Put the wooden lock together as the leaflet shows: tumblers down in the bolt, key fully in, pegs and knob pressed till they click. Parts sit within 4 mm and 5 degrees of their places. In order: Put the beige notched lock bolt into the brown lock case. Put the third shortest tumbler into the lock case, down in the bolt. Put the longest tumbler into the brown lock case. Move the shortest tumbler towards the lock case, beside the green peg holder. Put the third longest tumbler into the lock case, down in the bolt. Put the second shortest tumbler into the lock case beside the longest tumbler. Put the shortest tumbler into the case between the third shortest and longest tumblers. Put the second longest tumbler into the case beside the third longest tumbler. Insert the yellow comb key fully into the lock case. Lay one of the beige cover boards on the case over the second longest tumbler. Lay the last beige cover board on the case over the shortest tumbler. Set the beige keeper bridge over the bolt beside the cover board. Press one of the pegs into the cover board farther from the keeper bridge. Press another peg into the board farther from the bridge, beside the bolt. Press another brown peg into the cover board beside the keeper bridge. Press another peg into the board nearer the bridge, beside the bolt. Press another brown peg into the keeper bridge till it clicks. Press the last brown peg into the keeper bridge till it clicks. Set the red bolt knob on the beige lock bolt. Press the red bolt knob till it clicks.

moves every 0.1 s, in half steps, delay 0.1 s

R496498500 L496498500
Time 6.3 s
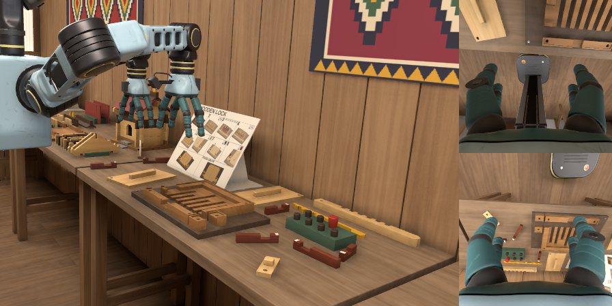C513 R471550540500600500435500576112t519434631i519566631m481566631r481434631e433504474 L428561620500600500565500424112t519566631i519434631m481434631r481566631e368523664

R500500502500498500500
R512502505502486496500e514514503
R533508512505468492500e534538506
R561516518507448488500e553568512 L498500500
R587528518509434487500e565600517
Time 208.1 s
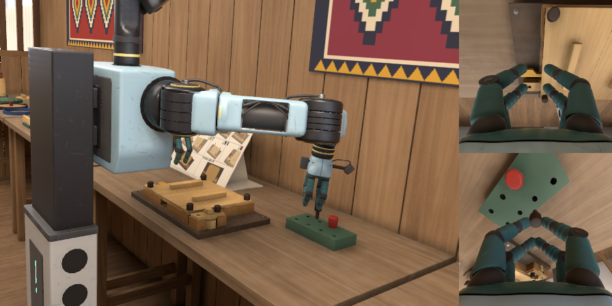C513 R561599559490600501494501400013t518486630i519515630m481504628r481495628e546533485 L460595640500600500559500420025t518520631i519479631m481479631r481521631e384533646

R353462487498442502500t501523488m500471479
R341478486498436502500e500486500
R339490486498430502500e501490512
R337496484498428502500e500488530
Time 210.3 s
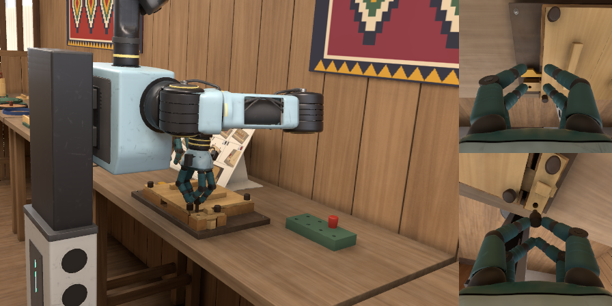C513 R481600553495599491586499448013t518486630i519515631m481504628r481495628e542533510 L460595640500600500559500420025t518520631i519479631m481479631r481521631e384533646

R504510506
R500512502502498496500
R500516500
R500518498
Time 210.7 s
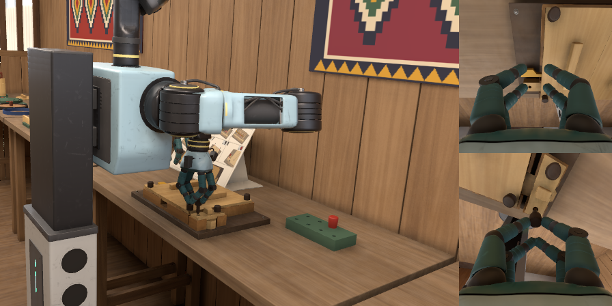C513 R482602554499600492586497449013t518486630i519515631m481504628r481495628e542533512 L460595640500600500559500420025t518520631i519479631m481479631r481521631e384533646

hold
hold
hold
hold
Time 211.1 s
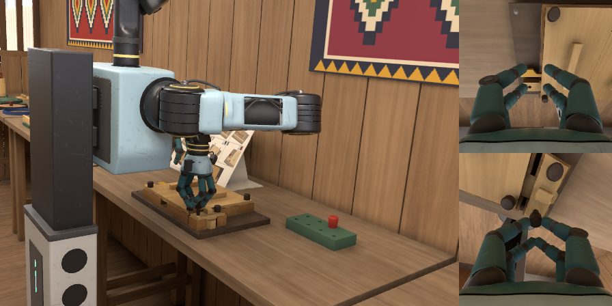C513 R482604554499600492586497450013t518486630i519515631m481504628r481495628e541534512 L460595640500600500559500420025t518520631i519479631m481479631r481521631e384533646

R500510498i501464477
R500520498
R500524498
R498524498
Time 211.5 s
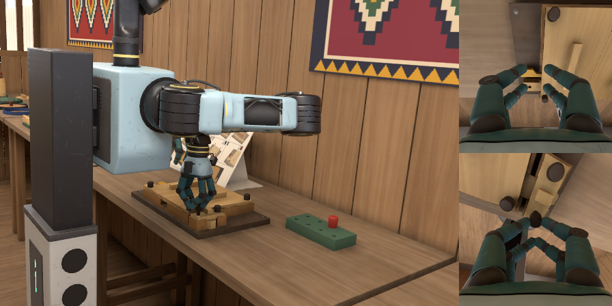C513 R482606554499600492586497450013t518486630i519515630m481504628r481495628e541535512 L460595640500600500559500420025t518520631i519479631m481479631r481521631e384533646

R498524498
R498524498
R498528498
R498528498
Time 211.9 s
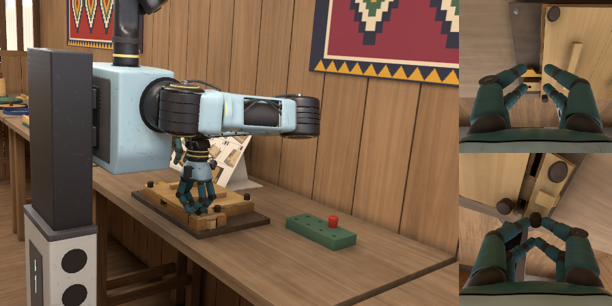C513 R482609554499600493586497449013t518486630i519515630m481504628r481495628e541536513 L460595640500600500559500420025t518520631i519479631m481479631r481521631e384533646

R498522498
Rt500523488m500471478r500529479
R498508498t500523488i500462476m500470477r500531478
R500500498t500524487i500461474m500469476r500532476
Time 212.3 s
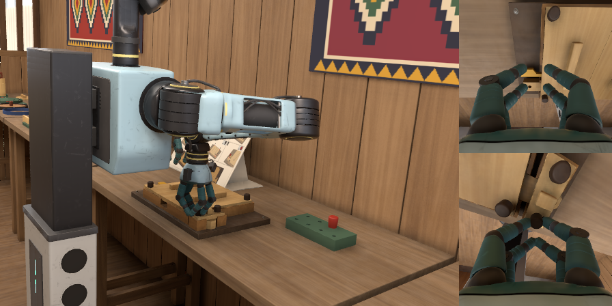C513 R482610554499600493586497450013t518488629i519516630m481504628r481495628e541537513 L460595640500600500559500420025t518520631i519479631m481479631r481521631e384533646

Ri500459473m500468475r500532475
R500500496
hold
Ri500460473
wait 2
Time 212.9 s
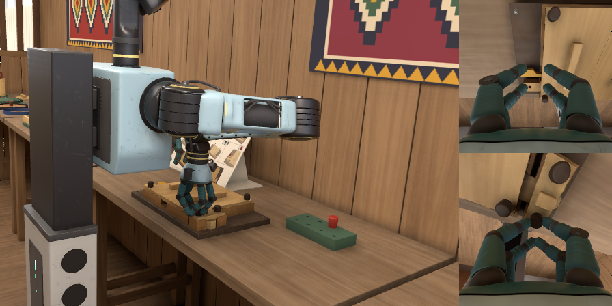C513 R482610554499600493586497450013t518487629i519516630m481504628r481495628e541537513 L460595640500600500559500420025t518520631i519479631m481479631r481521631e384533646

R498502498t500513495i500477490m500482490r500518490
Rt499500500i500500501m500499500r500499500
Rt500498500i500502500m500502500r500498500
Rt500496500i500504500m500504500r500496500
Rt501491500i500507499m500514500r500488500
Rt501489501i500508499m500515501r500487501
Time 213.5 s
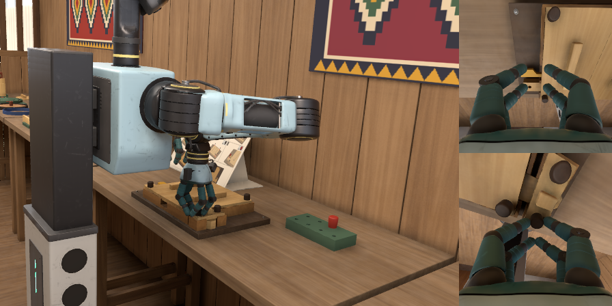C513 R482610554499600492586497450019t518485629i519520631m481507629r481492629e541537513 L460595640500600500559500420025t518520631i519479631m481479631r481521631e384533646

R500500496t501494502i500504500m500513502r500488502
R500496496i500501500m500508501r500492501
R500476496t500500501i500499500m500505501r500495501
R504456498500502500500
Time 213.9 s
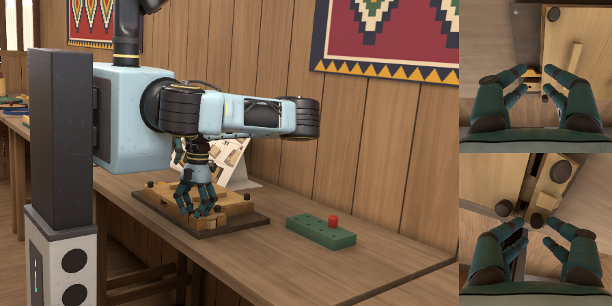C513 R482610554499600492586497450033t519476631i519525631m481521630r481479630e541537513 L460595640500600500559500420025t518520631i519479631m481479631r481521631e384533646

R524448502500510500500
R554454506500522500500e515470459
R593468513500542500500e519474435
R625480517500562502500
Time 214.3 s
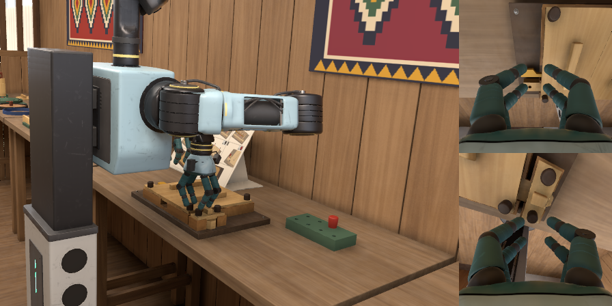C513 R485603555498600492584497446033t519476631i519525631m481524631r481477631e543533509 L460595640500600500559500420025t518520631i519479631m481479631r481521631e384533646

R645490520500578502500
R651496519500590502500
R651500519500596500500
R647500519500600500500
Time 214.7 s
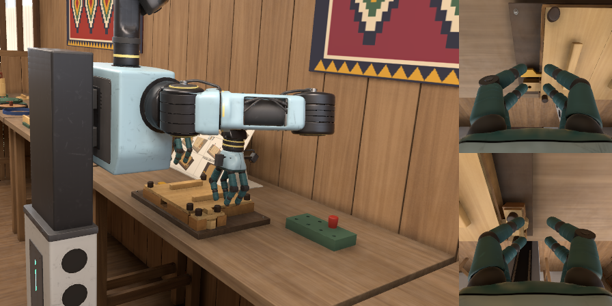C513 R507601558494600494556498417033t519476631i519525631m481524631r481476631e546532496 L460595640500600500559500420025t518520631i519479631m481479631r481521631e384533646

R645502518500602500500
R643502518502604500500
R645504518502604500500e501500488
R645502518502604498500
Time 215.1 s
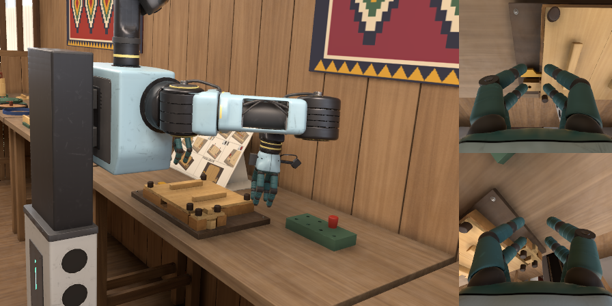C513 R531601562490599498503498400033t519476631i519525631m481524631r481476631e546533488 L460595640500600500559500420025t518520631i519479631m481479631r481521631e384533646

R649502521502600498500
R651502521502596498500
R649504523502586498500
R639504520502574496500
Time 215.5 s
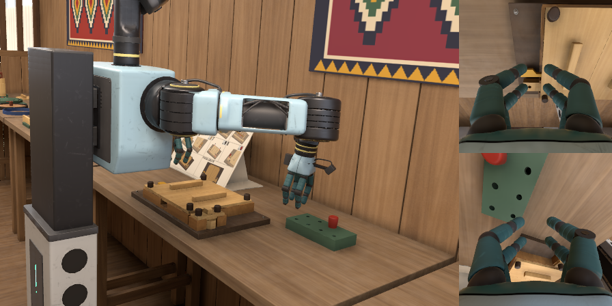C513 R555601566490599504448498414033t519476631i519525631m481524631r481476631e546533489 L460595640500600500559500420025t518520631i519479631m481479631r481521631e384533646

R611502516502554496500
R579500512502536496500
R546500507
hold
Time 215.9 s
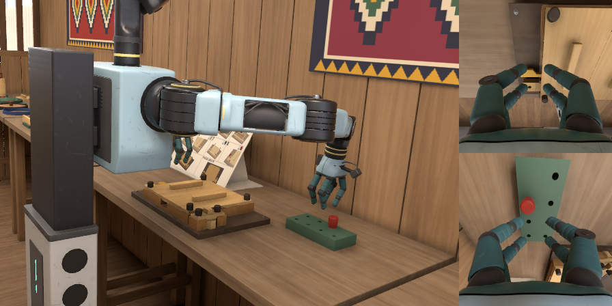C513 R575602569492599508422499437033t519476631i519525631m481524631r481476631e546535496 L460595640500600500559500420025t518520631i519479631m481479631r481521631e384533646

hold
hold
R498500498
hold
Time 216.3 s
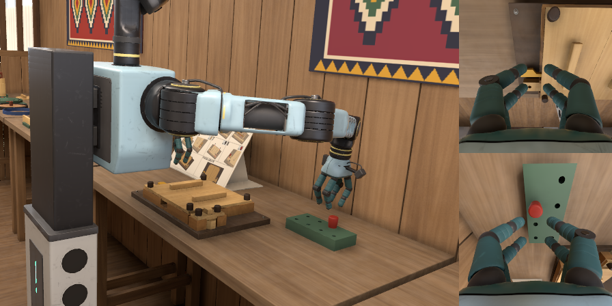C513 R578602569494599509420500440033t519476631i519525631m481524631r481476631e545535498 L460595640500600500559500420025t518520631i519479631m481479631r481521631e384533646

R498508498t500497500i500502500m500503500r500497500
R498522498
R498534498
R498540498
R498538498500502500500
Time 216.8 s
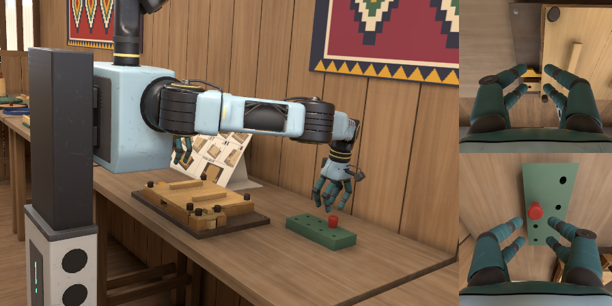C513 R578605569494599508420500440037t519473631i519526631m481526631r481474631e545536498 L460595640500600500559500420025t518520631i519479631m481479631r481521631e384533646

R498534498
R498524498
hold
hold
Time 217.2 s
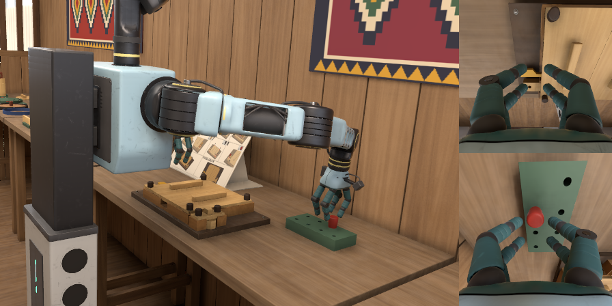C513 R578611569494599508419500441037t519473631i519527631m481527631r481474631e545539499 L460595640500600500559500420025t518520631i519479631m481479631r481521631e384533646

hold
hold
R498500498t500506500i500495500m500494500r500505500
Rt500512500i500489500m500488500r500511500
Rt500512500i500489500r500511500
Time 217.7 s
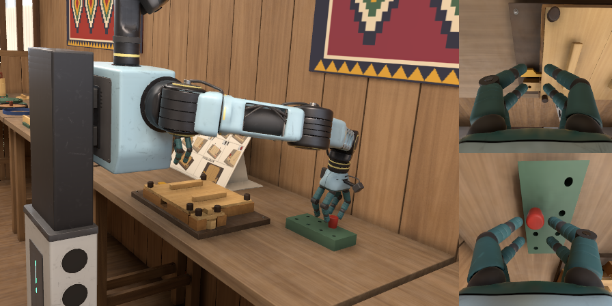C513 R578612569494599508419500441036t519474631i519526631m481526631r481474631e545539499 L460595640500600500559500420025t518520631i519479631m481479631r481521631e384533646

R498500498t500511500i500489500m500489500r500511500
Rt500506497i500491497m500493497r500507497
Rt500518491i500473486m500478488r500522488
Rt500528483i500458473m500467476r500533476
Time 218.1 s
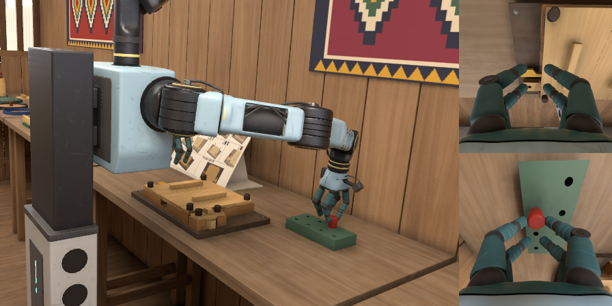C513 R578611569494599508419500441024t519481632i519521632m481513631r481486630e545539499 L460595640500600500559500420025t518520631i519479631m481479631r481521631e384533646

Rt500530483i500456470m500468476r500532477
Rt500529484i500457472m500474481r500526482
R498496498t500523490i500463480m500481489r500519490
R498482498t500517494i500471487m500489495r500511495
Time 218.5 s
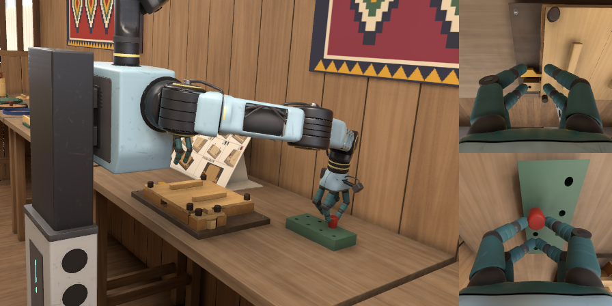C513 R578612569494599508419500441021t519483630i519520631m481505625r481495625e545539499 L460595640500600500559500420025t518520631i519479631m481479631r481521631e384533646

R498460498500498500500t500514495i500475489m500492497r500507497
R490430499500494500500r500508496
R474408502500486500500t500516494
R441402508500478500500t500517494i500473488m500489494r500511495
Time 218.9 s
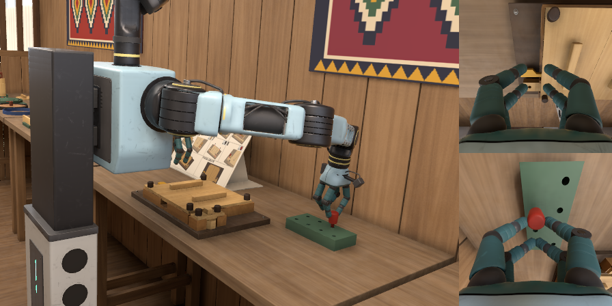C513 R577607569494599508420500440022t519482631i519520631m481506627r481494627e545537498 L460595640500600500559500420025t518520631i519479631m481479631r481521631e384533646

R409408513500472500500t500520492i500468485m500484491r500515492
R376428521500464500500t500523490i500464481m500480488r500519489e501464488
R354450526500458502500t500526487i500461477m500477484r500522485e498468500
R338472528498452502500t500528485i500458472m500474481r500525481e497480516
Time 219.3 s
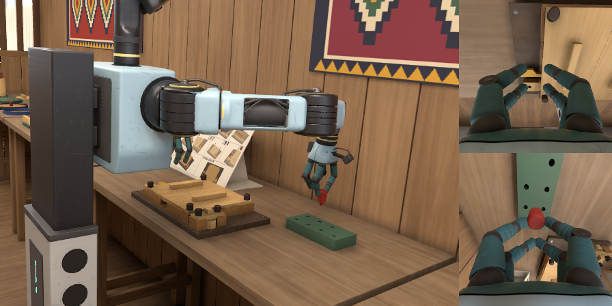C513 R565592572494599508429501429022t519483631i519520631m481505627r481495627e546530494 L460595640500600500559500420025t518520631i519479631m481479631r481521631e384533646

R332488528498448502500t500531483i500455468m500471477r500529478e496492530
R330496528498444502500r500528478e493492542
R330502528500442502500
R330502528500442502500
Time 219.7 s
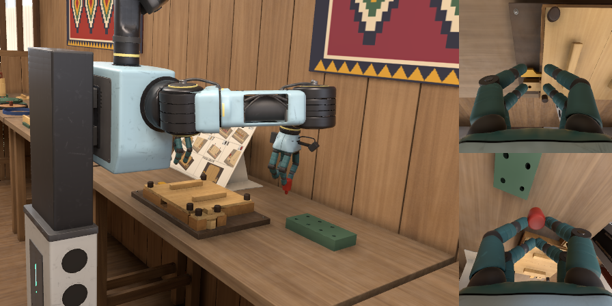C513 R539589577492600505452500412021t519483630i519520631m481505626r481495626e545527498 L460595640500600500559500420025t518520631i519479631m481479631r481521631e384533646

R328502528500442504500
R328504528500444504500
R328504528500446502500
R327504530500448502500
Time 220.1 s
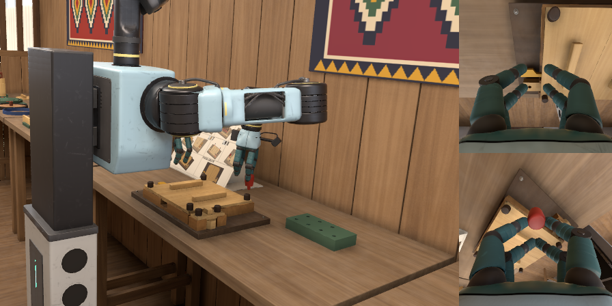C513 R511589582490600501482500402021t519483630i519520631m481505626r481495626e542527509 L460595640500600500559500420025t518520631i519479631m481479631r481521631e384533646

R329502530500452502500
R332502528502456502500
R340502525502462502500
R364502520502472502500
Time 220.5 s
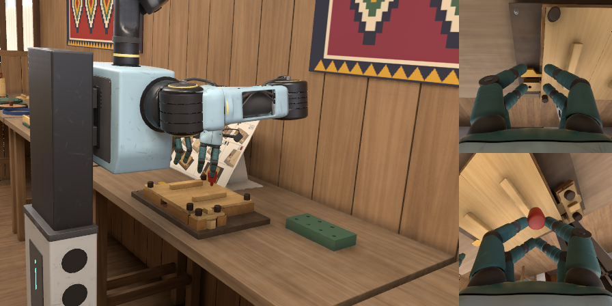C513 R484590587490600498510499400021t519483630i519520631m481505626r481495626e534527526 L460595640500600500559500420025t518520631i519479631m481479631r481521631e384533646

R397500515502480502500
R435500507
hold
Rt500525488i500460475m500477484r500522485
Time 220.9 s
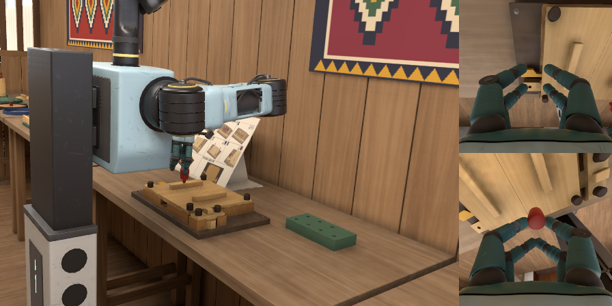C513 R465590590490599497523499403021t519483630i519520631m481505626r481495626e524528537 L460595640500600500559500420025t518520631i519479631m481479631r481521631e384533646

Rt500519492i500467483m500484491r500515491
Rt500514495i500475489m500492496r500508496
hold
Rr500508496 B500503500
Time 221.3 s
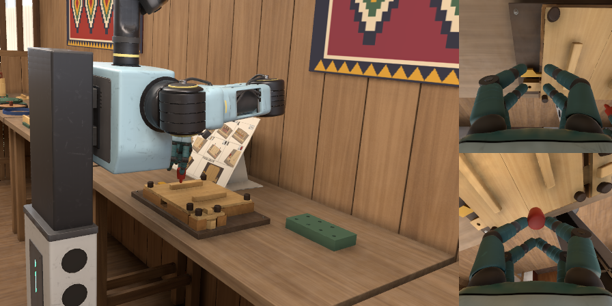C513 R464590590490599497524500403022t519483630i519520631m481505627r481495627e523528538 L460595640500600500559500420025t518520631i519479631m481479631r481521631e384533646

B500511500
B500522500
B500532500
R494500506 B500541500
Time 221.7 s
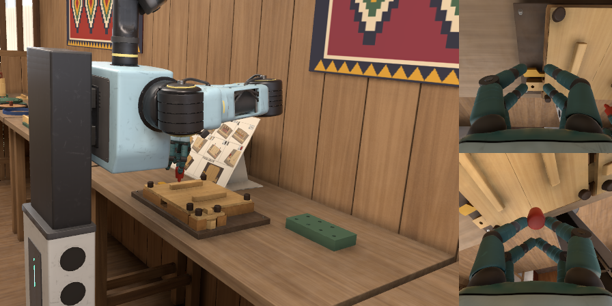C513 R462590593489599498524500403022t519482631i519520631m481506627r481494627e520528542 L458594643500600501559501420025t518520631i519479631m481479631r481521631e381533650

B501548500
B501552500
B500553500
B500551500
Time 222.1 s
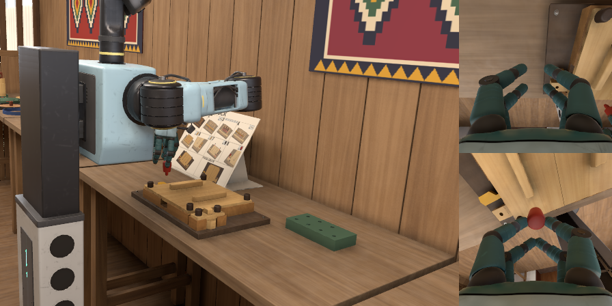C513 R449590611490599497524500403022t519482631i519520631m481506627r481494627e509528558 L446595661500600500559500420025t518520631i519479631m481479631r481521631e370533666

B500546500
B500540500
B501531500
B501520500
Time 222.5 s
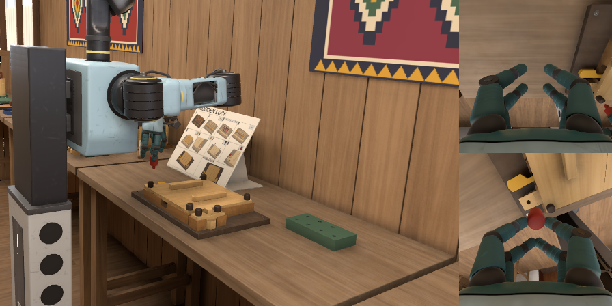C513 R437590627490599497524500403022t519482631i519520631m481506627r481494627e497528574 L433595677500600500559500420025t518520631i519479631m481479631r481521631e358533683

B500509500
hold
hold
hold
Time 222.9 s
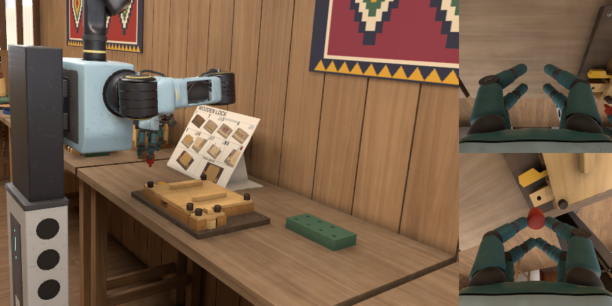C513 R434590632490599497524500403022t519482631i519520631m481506627r481494627e494528578 L430595681500600500559500420025t518520631i519479631m481479631r481521631e355533687

hold
hold
hold
hold
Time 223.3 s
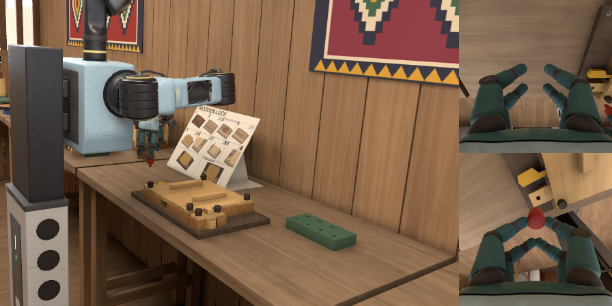C513 R434590632490599497524500403022t519482631i519520631m481506627r481494627e493528579 L430595681500600500559500420025t518520631i519479631m481479631r481521631e354533687

hold
hold
hold
R499512492
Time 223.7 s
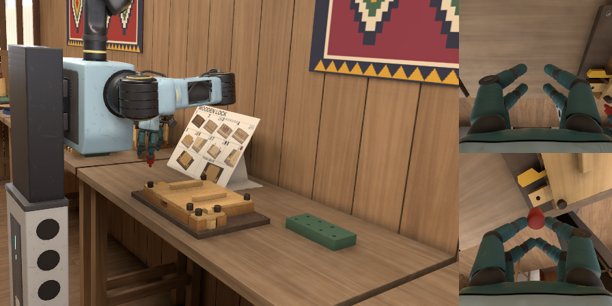C513 R434590631490599497524500403022t519482631i519520631m481506627r481494627e493528579 L430595681500600500559500420025t518520631i519479631m481479631r481521631e354533687

R501526486
R501546486
R501560488t500514495i500474488
R500558494
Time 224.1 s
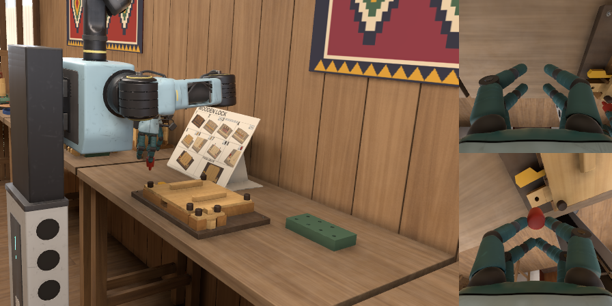C513 R434594630490599497524500403022t519482631i519520631m481506627r481494627e494530578 L430595681500600500559500420025t518520631i519479631m481479631r481521631e354533687

R498546496t500518494i500470485m500487493r500513493
R498530498t500521491i500466481m500483489r500517489
R498518496i500467482m500484490r500516490
R500510496t500515495i500475489m500491496r500508496
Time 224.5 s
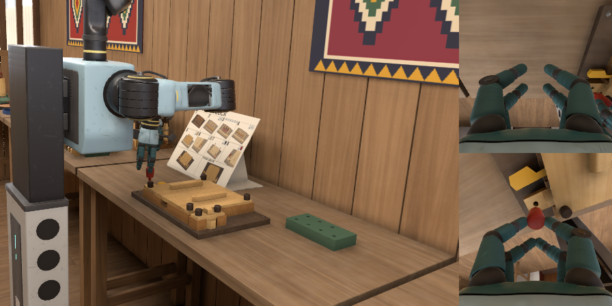C513 R434602630490599497524500403022t519482631i519520631m481505627r481494627e494533579 L430595681500600500559500420025t518520631i519479631m481479631r481521631e354533687

hold
hold
Rm500491495
hold
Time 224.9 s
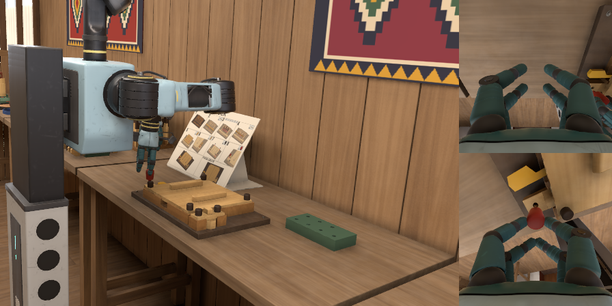C513 R434604630490599497524500403022t519482631i519519631m481505627r481494627e494534578 L430595681500600500559500420025t518520631i519479631m481479631r481521631e354533687

hold
R504502498502500498500
R510506499
R508510499502498498500
R504512498
R500514498
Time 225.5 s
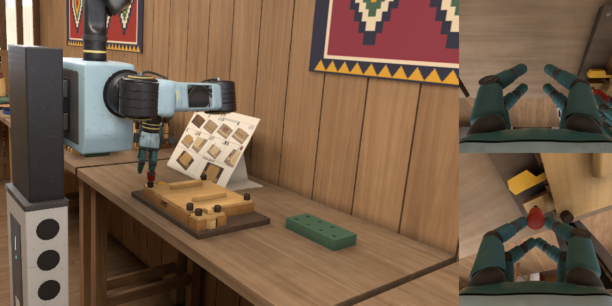C513 R435605630491600498524501403022t519482631i519519631m481505627r481494627e494534578 L430595681500600500559500420025t518520631i519479631m481479631r481521631e354533687

R500516498502500500500
R500512498
hold
hold
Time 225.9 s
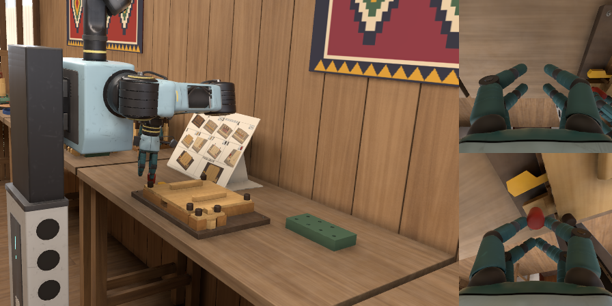C513 R435607630491600499524501403022t519482631i519519631m481505627r481494627e494535578 L430595681500600500559500420025t518520631i519479631m481479631r481521631e354533687

hold
hold
R500506498
R500512498
R500518496
